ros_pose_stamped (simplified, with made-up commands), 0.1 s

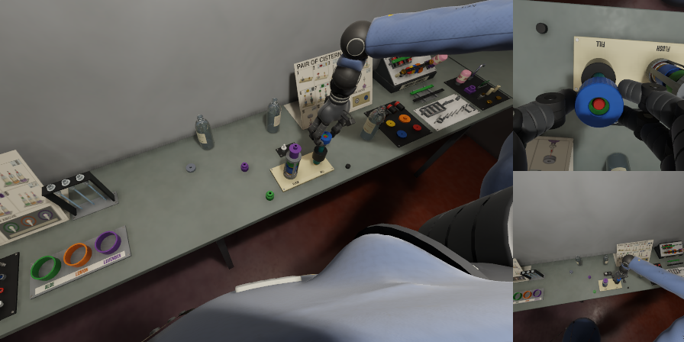R 601 -491 189, 0 0 -100, -9 100 0, 39, tips 0 -32 176, 15 29 178, -15 29 178. Base. Head -21 57. Camera 122 -35 891, 51 -19 -84, -36 -93 0
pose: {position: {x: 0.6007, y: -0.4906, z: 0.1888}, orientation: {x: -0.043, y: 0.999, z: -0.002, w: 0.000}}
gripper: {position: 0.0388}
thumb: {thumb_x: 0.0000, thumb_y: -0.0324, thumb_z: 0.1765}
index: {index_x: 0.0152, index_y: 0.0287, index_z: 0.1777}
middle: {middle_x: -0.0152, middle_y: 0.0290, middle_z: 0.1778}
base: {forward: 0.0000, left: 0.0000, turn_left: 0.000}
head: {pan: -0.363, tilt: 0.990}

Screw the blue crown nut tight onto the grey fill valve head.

pose: {position: {x: 0.6004, y: -0.4894, z: 0.1890}, orientation: {x: 0.166, y: 0.986, z: -0.001, w: -0.001}}
gripper: {position: 0.0241}
thumb: {thumb_x: 0.0000, thumb_y: -0.0190, thumb_z: 0.1727}
index: {index_x: 0.0152, index_y: 0.0220, index_z: 0.1752}
middle: {middle_x: -0.0152, middle_y: 0.0196, middle_z: 0.1752}
head: {pan: -0.360, tilt: 0.989}
